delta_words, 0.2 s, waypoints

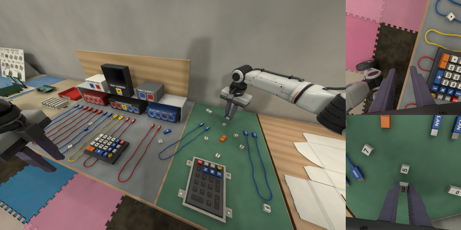R 321 423 507, 14 98 12, -65 0 76, 17. L -380 351 190, 0 100 0, -6 0 100, 29. Base. Head -8 39. Camera 477, 0 63 78, 100 0 0

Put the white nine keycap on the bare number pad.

R left 28 up 17 near 51 tipnear 1 cw 18 tipleft 1 close 17 L up 1 tipaway 0 B500500500
